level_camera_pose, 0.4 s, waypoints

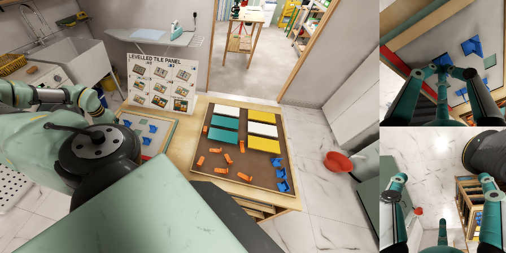R 555 375 -231, 0 100 0, -65 0 76, 142, tips 0 -82 147, 71 41 147, -71 41 147. L -366 582 457, 10 99 10, 21 -12 97, 0, tips 0 10 147, 6 -4 146, -5 -4 146. Base. Head 50 50. Camera 643, 0 77 64, 100 0 0
R639594192500600500435500576142t500500500i500500500m500500500 L408645364510599510521488597000t500500500i500500500m500500500 B500500500 E500500

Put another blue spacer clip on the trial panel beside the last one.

L409646364501600504521496598000t500492496i491506495m508506495 E499500
